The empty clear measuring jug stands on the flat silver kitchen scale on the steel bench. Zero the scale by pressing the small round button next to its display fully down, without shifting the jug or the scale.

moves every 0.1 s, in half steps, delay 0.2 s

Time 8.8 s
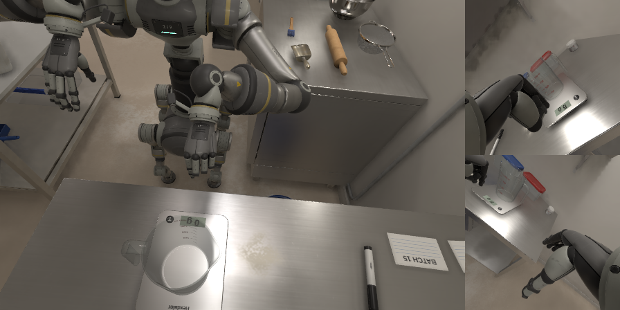C553 R422597358500600500493500400081t513490603i518589604m503590605r489590602l476588586e349574403 L486617320498595468506532594000t517463567i515459605m505464562r492466556l481468550e554616390

hold
hold
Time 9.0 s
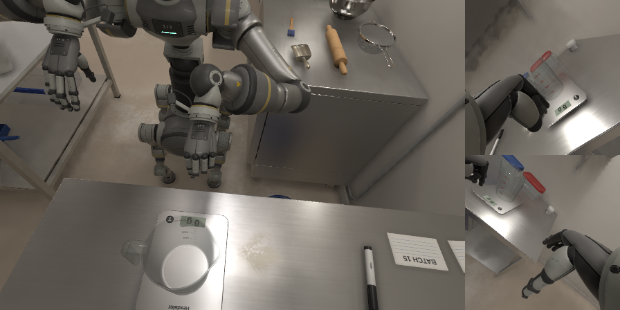C553 R422597358500600500493500400081t513490603i518589604m503590605r489590602l476588586e349574403 L486617320498595468506532594000t517463567i515459605m505464562r492466556l481468550e554616389

hold
hold
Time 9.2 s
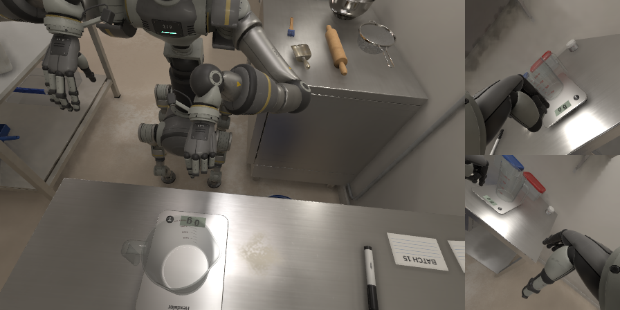C553 R422597358500600500493500400081t513490603i518589604m503590605r489590602l476588586e349574403 L486617320498595468506532594000t517463567i515459605m505464562r492466556l481468550e554616389

hold
hold
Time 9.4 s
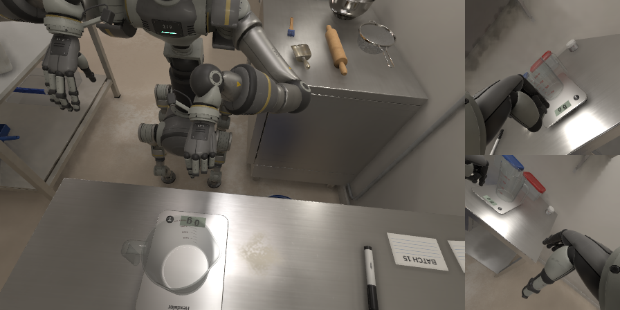C553 R422597358500600500493500400081t513490603i518589604m503590605r489590602l476588586e349574403 L486617320498595468506532594000t517463567i515459605m505464562r492466556l481468550e554616389

done
